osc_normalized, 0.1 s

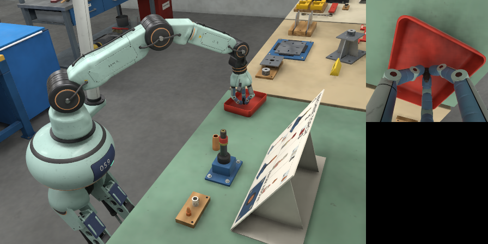R 487 480 31, 9 9 -99, -94 33 -6, 10, tips 0 -14 146, 11 6 145, -11 6 145. Base. Camera 802 -795 803, -36 75 -55, 92 38 -9

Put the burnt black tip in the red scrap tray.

[0.003, -0.005, -0.004, 0.000, 0.000, 0.000, 1.00, 0.000, 0.000, 0.000, 0.000, 0.000, 0.000, 0.000, 0.000, 0.000, 0.000, 0.000, 0.000]
